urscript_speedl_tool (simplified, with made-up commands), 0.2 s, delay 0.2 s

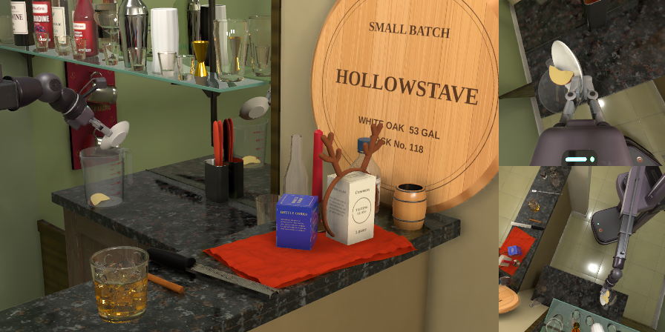R -369 457 1917, 63 66 41, 42 16 -89, 3. Camera 674, 0 28 96, 100 0 0

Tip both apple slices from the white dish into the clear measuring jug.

speedl(in_tool([0.012, -0.041, -0.028, -0.31, 0.16, -0.60]), a=5)
rq_move(255)
